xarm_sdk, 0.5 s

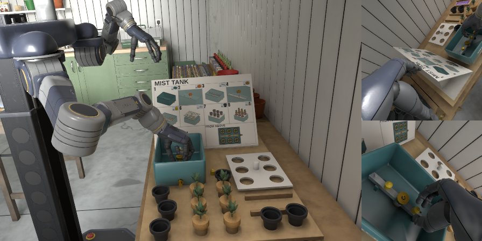R 433 -132 80, 0 0 -100, 99 17 0, 21, tips 15 29 125, 24 65 125, 6 65 125, -10 40 66, -21 39 60. L 299 226 361, 0 0 -100, -92 40 0, 96, tips 15 12 123, 21 -106 124, 4 -106 125, -13 -107 122, -28 -104 102. Base. Camera 477 -1002 560, -3 93 -37, 100 1 -6
right.set_servo_cartesian([432.6, -132.2, 80.3, -179.9, 0.2, 99.9])
right.set_gripper_position(189)
right.move_thumb(15.0, 28.6, 124.7)
right.move_index(24.1, 65.0, 125.0)
right.move_middle(6.3, 64.9, 125.1)
right.move_ring(-9.9, 40.3, 65.7)
right.move_little(-21.4, 39.2, 59.6)
left.set_servo_cartesian([298.6, 225.8, 361.4, -180.0, -0.1, -113.3])
left.set_gripper_position(850)
left.move_thumb(15.0, 12.0, 123.1)
left.move_index(21.1, -105.7, 124.2)
left.move_middle(4.0, -106.2, 125.3)
left.move_ring(-12.5, -106.9, 121.5)
left.move_little(-28.1, -104.4, 102.2)
base.move(0.0, 0.0, 0.0)

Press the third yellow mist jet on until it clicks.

right.set_servo_cartesian([434.4, -132.2, 65.8, -179.8, 0.2, 99.9])
right.set_gripper_position(195)
right.move_thumb(15.1, 28.3, 124.7)
right.move_index(24.1, 65.0, 124.9)
right.move_middle(6.3, 65.0, 125.1)
right.move_ring(-9.9, 40.5, 65.7)
right.move_little(-20.9, 39.1, 59.1)
left.set_servo_cartesian([300.3, 226.0, 360.4, -180.1, -0.2, -113.3])
base.move(-0.3, 0.0, 0.0)
